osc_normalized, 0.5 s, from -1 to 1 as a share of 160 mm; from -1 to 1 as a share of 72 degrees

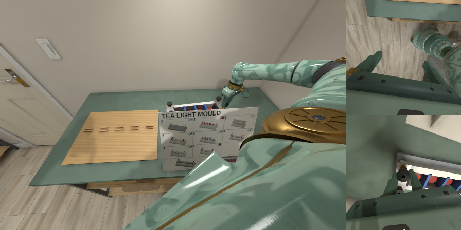R 315 -611 987, 1 0 -100, 7 100 0, 31. L 344 290 1197, 0 0 -100, -70 -72 0, 110. Base. Head -37 49. Camera 100 -48 1467, 53 -40 -75, -60 -80 0

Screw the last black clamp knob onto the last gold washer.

[0.003, 0.001, -0.078, 0.002, 0.002, -0.003, 1.00, 0.000, 0.000, 0.000, 0.000, 0.000, 0.000, -1.00, 0.000, 0.000, 0.000, 0.000, 0.000]
